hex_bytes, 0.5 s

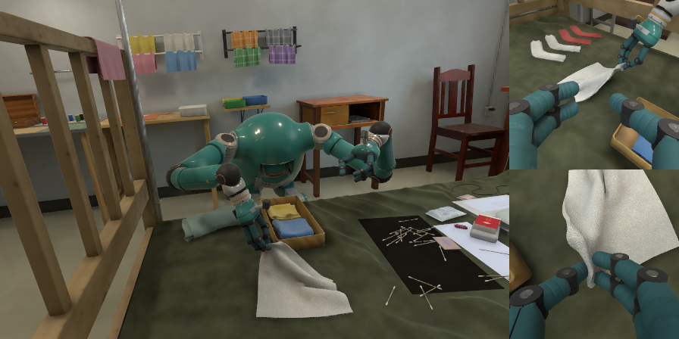R 0 486 732, 40 90 -19, -42 -1 -91, 2, tips 0 -13 146, 12 6 147, -12 6 147. L 283 326 859, -64 42 -64, -71 -1 71, 30, tips 0 24 145, 12 -23 146, -12 -23 146. Base. Camera 597, -2 32 95, 100 6 0

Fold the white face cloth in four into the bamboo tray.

8537F5750800800800FFF8008008008008008008008008007F4800806800800800C2A800800800800800800800800800800800800
